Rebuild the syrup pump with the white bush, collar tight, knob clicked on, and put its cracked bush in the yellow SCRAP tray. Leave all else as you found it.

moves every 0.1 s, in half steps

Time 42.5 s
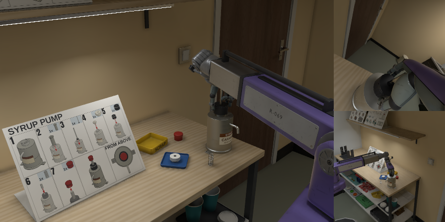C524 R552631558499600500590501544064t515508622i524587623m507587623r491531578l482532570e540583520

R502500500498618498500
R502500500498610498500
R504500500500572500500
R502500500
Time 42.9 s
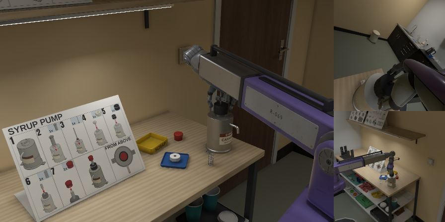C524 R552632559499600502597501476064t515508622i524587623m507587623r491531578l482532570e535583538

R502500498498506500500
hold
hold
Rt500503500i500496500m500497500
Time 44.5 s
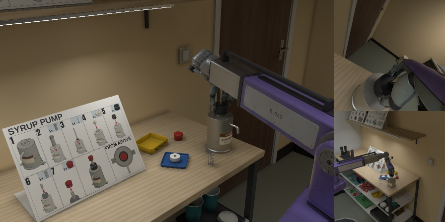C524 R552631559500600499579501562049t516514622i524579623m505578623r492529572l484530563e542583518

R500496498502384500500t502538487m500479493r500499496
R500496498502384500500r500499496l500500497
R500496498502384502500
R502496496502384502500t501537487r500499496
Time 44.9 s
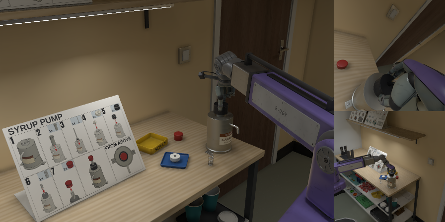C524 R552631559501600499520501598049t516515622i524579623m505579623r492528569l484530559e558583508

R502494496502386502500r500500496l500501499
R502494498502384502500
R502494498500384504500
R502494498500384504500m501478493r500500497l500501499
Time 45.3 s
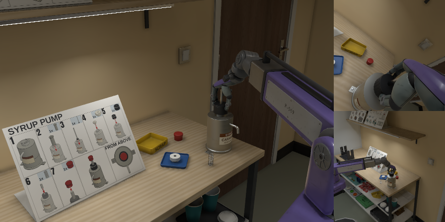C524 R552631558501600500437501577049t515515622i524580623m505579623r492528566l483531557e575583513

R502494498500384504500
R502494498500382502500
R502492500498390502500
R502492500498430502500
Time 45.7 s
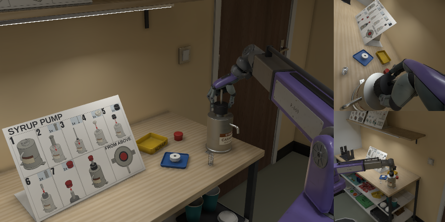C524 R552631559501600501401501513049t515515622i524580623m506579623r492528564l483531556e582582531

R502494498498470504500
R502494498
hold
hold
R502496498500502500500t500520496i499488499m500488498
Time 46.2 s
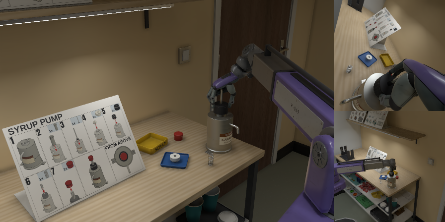C524 R552631559500600500400500507049t515515622i524580623m506579623r492528564l483531556e583583535

Rt501500500i499500500m500499500r500500501
R502498498500504500500t500499500i500501500m500501500r500500501
R502498498500506502500r500500499
R502498498500514502500t500500499i499500500m500500499r500500499
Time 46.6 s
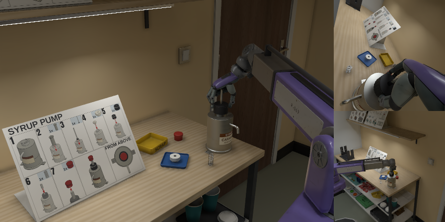C524 R552631559500600500400500510054t515513622i525582623m506582623r492528565l483531556e583583535

R502498498500528500500t500499500i499500500m500500499r499500500
R500498498500560500500t500495500i500504500m500504500r500500501l500500501
R500498498500594500500t500493500i500507500m500507500r500500503l500499505
R500498498500614500500t500496500r500502506l500499508
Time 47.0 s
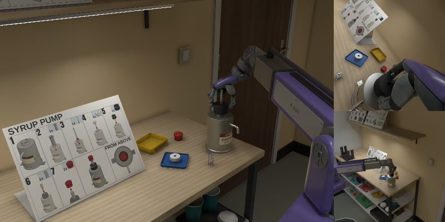C524 R552631559500600499411500545062t515509622i524586623m506585623r492528566l483531558e582583525

R500498498502618500500t500499500i500502500m501502500r499502507l500500506
R500498498502618500500t500501500i500498500m501499500l500500506
R500498498502618498500t500501500r500501503l500502507
R498498498502618498500r500501503
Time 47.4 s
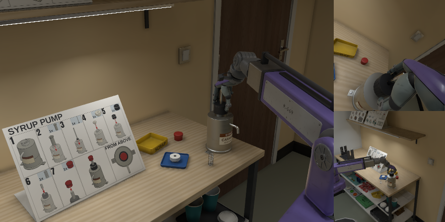C524 R552631558499600499472501596064t515508622i524587623m507587623r491530574l482531566e570583509

R498498500502618498500t500501500r500501503l500502505
R500500500502618498500r500501502
R500500500500618496500r500500501
R500500500500620496500
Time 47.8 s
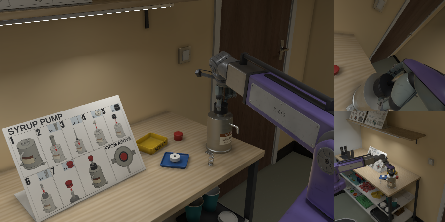C524 R552631558498600500550501587063t515509622i524587623m507587623r492532578l482532570e552583509

R500498500500618496500
R500498500498618498500
R500498500498620498500
R502498500498618498500
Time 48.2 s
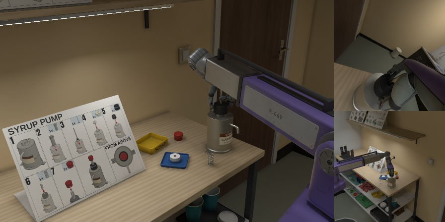C524 R552631558499600501597501524063t515509622i524587623m507587623r492532578l482532570e537582525

R502500500498606498500
R502500500498568500500
hold
R502498498
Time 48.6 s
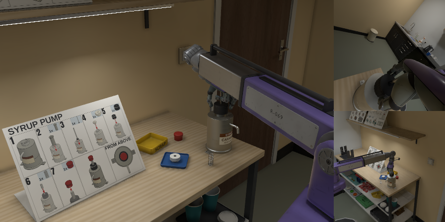C524 R552631559499600501597501475063t515509622i524587623m507587623r492532578l482532570e535582538

hold
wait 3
R502500498
hold
hold
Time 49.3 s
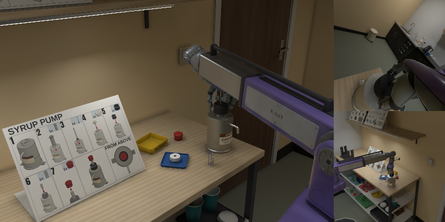C524 R552631559499600501597501475063t515509622i524587623m507587623r492532578l482532570e535583539

hold
Rt500503500i500496500m500496500
R502498500500498500500t500505500i500494500m500495500
Rm500495500
R502498498500496500500i500495500m500495500
R502498498500496500500t500498500i500495500m500495500
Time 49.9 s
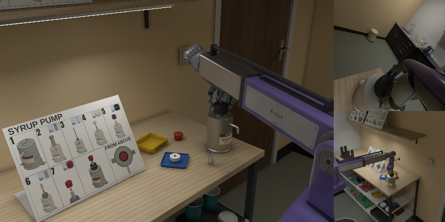C524 R552631559499600500597501476055t515512622i524581623m507582623r492532578l482532570e535583538

R502498498500492500500i500495500m500495500
R500498498500482500500t500508499i499497500m500497499
R500498498500466500500t501524496i499489499m499490497r500499496l501499497
R500498500502436500500t503537490i498482498m499483495l501499496
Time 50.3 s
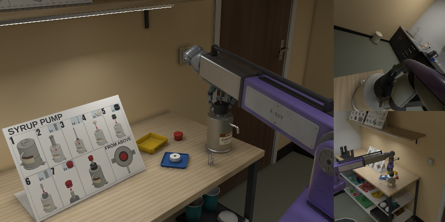C524 R552631559499600500599501488052t515512622i524579623m506579623r492531577l482532570e535583535

R502498500502406500500t503538488i498479497m499480494r500499496l502499496
R502496498502388500500t503539487i498477496m500478494r500499496l502500496
R502496498502384498500r500499496l502500496
R502496498502384500500r500499496l501499496
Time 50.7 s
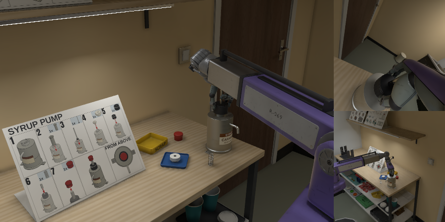C524 R552631559500600500583501555050t515514622i524579623m506579623r492530573l483531564e542583518

R502496498502384500500r500499496l500499496
R502496498502382500500r500499496l500499496
R504496498502384500500r500499496
R504496498502384502500i498476496r500499496l501500498
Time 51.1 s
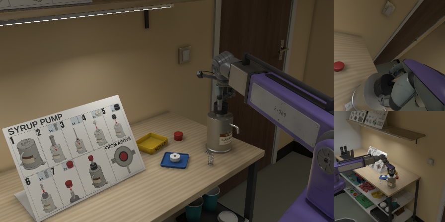C524 R552631559501600499519501598050t516514622i524579623m506579623r492529568l483530559e559583507

R504496498502384502500r500500496
R504496498502384502500
R504496498502384502500r500500497l500501499
R504494498500382504500
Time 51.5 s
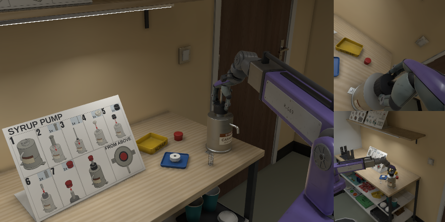C524 R552631559501600500443501582050t516515622i525579623m506579623r492528566l484530557e575583513

R504494500500384504500
R504494500500382502500
R504494500500394502500
R504494500498430502500
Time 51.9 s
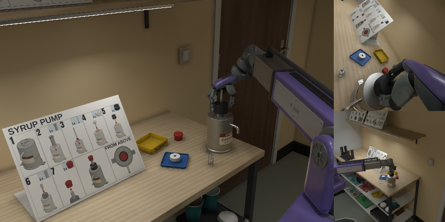C524 R552631559501600501402500519050t516515622i525579623m506579623r492528565l483531556e583583531

hold
hold
hold
R504496498t500520496i498487499m500488497
R504498498500502502500t501500500i500499500m500499500r500500501
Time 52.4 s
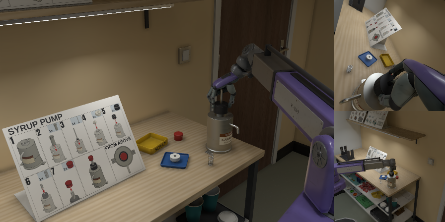C524 R552631559500600501400500506050t516515622i525580623m506580623r492528565l483531556e583583535

R504498500500504502500t500499500i500501500m500501500r500500501
R502498500500508500500r500500499
R502498500498514500500t500499500i499500500m500500499r500500499
R502498498498528500500i499500500
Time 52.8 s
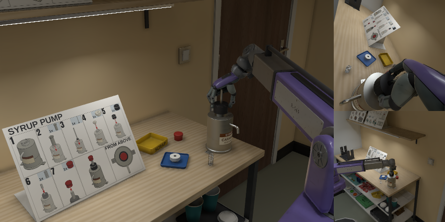C524 R552631559500600501400500510055t516513622i525582623m507582623r492528565l483531556e583583534

R502498498500560500500t500495500i500504500m500504500r500500501
R502498498500594500500t499494500i500507500m500507500r499501506l500500502
R500498498500614502500t499496499i499508499l499500507
R500498498502618502500t499499500i499502500m500502500r499502509l499501511
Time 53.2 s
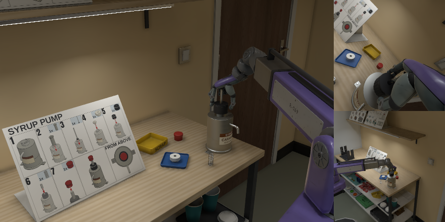C524 R553631559500600499421500562066t516507622i525589623m507588623r492529570l483531559e580583520

R500498498502618500500i499498500m500498500r500502507l499501508
R500498498502618500500t500501500i500496500r500501503l500500503
R498498498502618500500r500501503l500501502
R498498498502618498500l500501504
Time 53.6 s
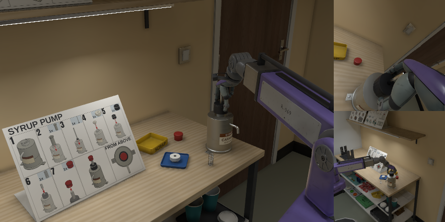C524 R553631559498600500491500600063t515508622i524586623m507587623r492531576l482532566e567583507

R498498500500616498500
R500498500500618498500l500500503
R500498500500618498500
R500498500498618498500
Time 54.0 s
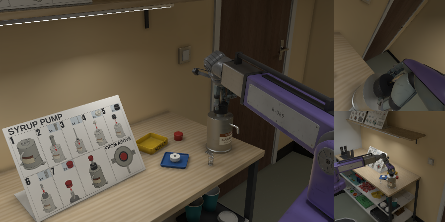C524 R552631558498600501565501576063t515508622i524586623m507587623r491531578l482532570e548583511

R500500500498620498500
R500500500498620498500
R500498500498620498500
R502498500498610500500
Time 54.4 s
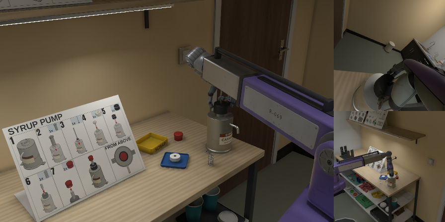C524 R552631559499600502600501505063t515508622i524586623m507587623r491531578l482532570e536582530

R502500500498572500500
R502500500498532500500
hold
hold
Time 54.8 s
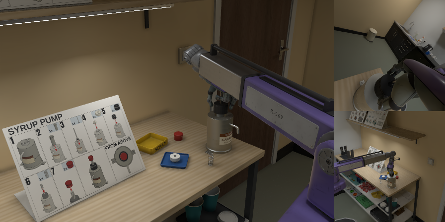C524 R552631559499600502596501473063t515508622i524586623m507587623r491531578l482532570e535582539

hold
hold
hold
R500496498
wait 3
Rt500503500i500494500m500496500
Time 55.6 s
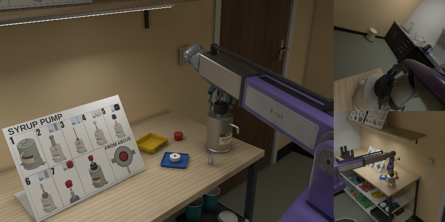C524 R552631559499600501596501473063t515508622i524586623m507587623r491531578l482532570e535582539

R502498498500498500500t500505500i500493500m500495500
R500498498498498500500i500493500m500495500
R500498498498496500500i500494500m500495500
R500498498500496500500t499498500i500498500m500495500
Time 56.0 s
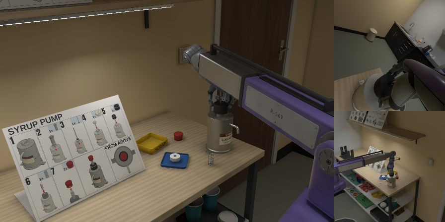C524 R552631559500600501597501474054t516512622i524580623m507582623r491531578l482532570e535582539

R502498498500492500500t500505499i499495500m500496499r500500499
R500498498500482500500t501521496i499488499m499490497r500499496l501500498
R500498500500466500500t502535491i498481498m499483495l501499496
R500496498502436500500t502537489i498478497m499480495r500499496l502499496
